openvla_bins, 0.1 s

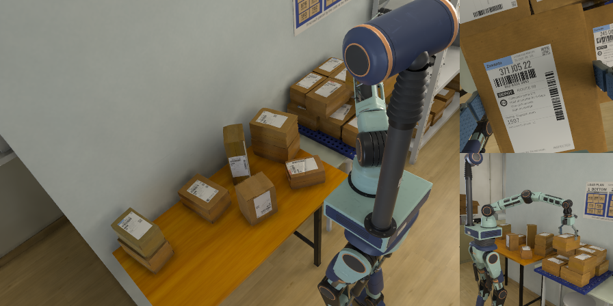R 644 -375 1678, 4 62 78, 72 -56 41, 135. Base. Camera 2027, -16 -71 -68

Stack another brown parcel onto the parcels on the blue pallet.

128 128 128 128 128 128 238 128 128 128
